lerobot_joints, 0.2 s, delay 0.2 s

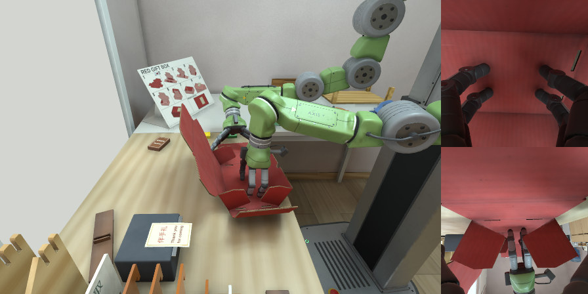R joints 18 0 57 29 95 -128 -149, 516 -147 808, -1 79 -62, -100 -1 0, 126, tips 18 -101 127, 18 102 129, -18 102 129, -18 -101 130. L joints -22 -12 74 36 36 -114 -30, 509 28 799, 10 -1 -100, -1 100 -1, 62, tips 18 39 146, 18 -40 147, -18 -38 147, -18 38 146. Torso joints 663. Base. Camera 662 552 1258, -9 -85 -51, -99 12 -1
{"right_j1.pos": 18.4, "right_j2.pos": 0.2, "right_j3.pos": 57.1, "right_j4.pos": 28.9, "right_j5.pos": 95.4, "right_j6.pos": -128.4, "right_j7.pos": -148.9, "right_grip.pos": 100, "right_thumb_x.pos": 18.4, "right_thumb_y.pos": -101.3, "right_thumb_z.pos": 127.0, "right_index_x.pos": 18.4, "right_index_y.pos": 102.3, "right_index_z.pos": 128.5, "right_middle_x.pos": -18.4, "right_middle_y.pos": 102.4, "right_middle_z.pos": 128.5, "right_ring_x.pos": -18.4, "right_ring_y.pos": -100.6, "right_ring_z.pos": 129.7, "left_j1.pos": -22.2, "left_j2.pos": -11.9, "left_j3.pos": 74.2, "left_j4.pos": 36.4, "left_j5.pos": 36.4, "left_j6.pos": -114.2, "left_j7.pos": -29.9, "left_grip.pos": 49, "left_thumb_x.pos": 18.5, "left_thumb_y.pos": 38.6, "left_thumb_z.pos": 146.1, "left_index_x.pos": 18.4, "left_index_y.pos": -39.6, "left_index_z.pos": 146.6, "left_middle_x.pos": -18.4, "left_middle_y.pos": -37.8, "left_middle_z.pos": 146.6, "left_ring_x.pos": -18.4, "left_ring_y.pos": 37.8, "left_ring_z.pos": 146.3, "t1.pos": 662.5, "forward.pos": 0.0, "left.pos": 0.0, "turn_left.pos": 0.0}

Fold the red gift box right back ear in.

{"right_j1.pos": 13.1, "right_j2.pos": -2.2, "right_j3.pos": 56.4, "right_j4.pos": 32.3, "right_j5.pos": 92.6, "right_j6.pos": -122.1, "right_j7.pos": -149.0, "right_grip.pos": 100, "right_thumb_x.pos": 18.4, "right_thumb_y.pos": -101.2, "right_thumb_z.pos": 127.0, "right_index_x.pos": 18.4, "right_index_y.pos": 102.0, "right_index_z.pos": 128.8, "right_middle_x.pos": -18.4, "right_middle_y.pos": 102.1, "right_middle_z.pos": 128.9, "right_ring_x.pos": -18.4, "right_ring_y.pos": -102.0, "right_ring_z.pos": 128.9, "left_j1.pos": -22.5, "left_j2.pos": -12.2, "left_j3.pos": 72.6, "left_j4.pos": 36.9, "left_j5.pos": 34.6, "left_j6.pos": -112.1, "left_j7.pos": -30.7, "left_grip.pos": 60, "left_thumb_x.pos": 17.6, "left_thumb_y.pos": 41.5, "left_thumb_z.pos": 148.1, "left_index_x.pos": 18.4, "left_index_y.pos": -50.6, "left_index_z.pos": 148.5, "left_middle_x.pos": -18.4, "left_middle_y.pos": -38.1, "left_middle_z.pos": 146.6, "left_ring_x.pos": -18.4, "left_ring_y.pos": 38.1, "left_ring_z.pos": 146.3, "t1.pos": 661.6, "forward.pos": 0.1, "left.pos": 0.0, "turn_left.pos": 0.0}
